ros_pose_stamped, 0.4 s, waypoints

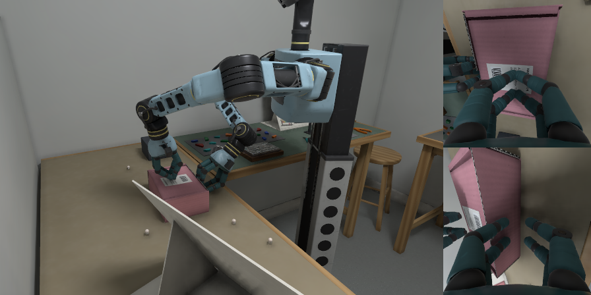R 387 179 41, 64 27 -72, -66 -28 -69, 24, tips 19 -20 131, 19 21 131, -19 20 131, -19 -20 131. L 495 226 102, -16 -8 -98, 90 39 -18, 0, tips 19 3 129, 19 -6 131, -19 -7 131, -19 2 129. Base. Camera 362 1050 521, -4 -93 -37, -100 3 1
right_pose: {position: {x: 0.3873, y: 0.1793, z: 0.0405}, orientation: {x: -0.774, y: 0.512, z: -0.207, w: 0.311}}
right_gripper: {position: 0.0242}
right_thumb: {thumb_x: 0.0186, thumb_y: -0.0198, thumb_z: 0.1309}
right_index: {index_x: 0.0186, index_y: 0.0205, index_z: 0.1313}
right_middle: {middle_x: -0.0186, middle_y: 0.0199, middle_z: 0.1309}
right_ring: {ring_x: -0.0186, ring_y: -0.0197, ring_z: 0.1313}
left_pose: {position: {x: 0.4954, y: 0.2263, z: 0.1024}, orientation: {x: -0.546, y: -0.833, z: 0.078, w: 0.048}}
left_gripper: {position: 0.0000}
left_thumb: {thumb_x: 0.0188, thumb_y: 0.0028, thumb_z: 0.1288}
left_index: {index_x: 0.0186, index_y: -0.0063, index_z: 0.1310}
left_middle: {middle_x: -0.0186, middle_y: -0.0074, middle_z: 0.1313}
left_ring: {ring_x: -0.0186, ring_y: 0.0017, ring_z: 0.1294}
base: {forward: 0.0000, left: 0.0000, turn_left: 0.000}

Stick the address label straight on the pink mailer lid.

right_pose: {position: {x: 0.3871, y: 0.1797, z: 0.0398}, orientation: {x: -0.774, y: 0.512, z: -0.207, w: 0.311}}
right_gripper: {position: 0.0249}
right_thumb: {thumb_x: 0.0186, thumb_y: -0.0212, thumb_z: 0.1316}
right_index: {index_x: 0.0186, index_y: 0.0204, index_z: 0.1313}
right_middle: {middle_x: -0.0186, middle_y: 0.0198, middle_z: 0.1309}
right_ring: {ring_x: -0.0186, ring_y: -0.0206, ring_z: 0.1318}
left_pose: {position: {x: 0.5136, y: 0.2337, z: 0.0904}, orientation: {x: -0.542, y: -0.835, z: 0.076, w: 0.046}}
left_thumb: {thumb_x: 0.0188, thumb_y: 0.0041, thumb_z: 0.1288}
left_index: {index_x: 0.0186, index_y: -0.0035, index_z: 0.1290}
left_middle: {middle_x: -0.0186, middle_y: -0.0035, middle_z: 0.1293}
left_ring: {ring_x: -0.0186, ring_y: 0.0018, ring_z: 0.1287}
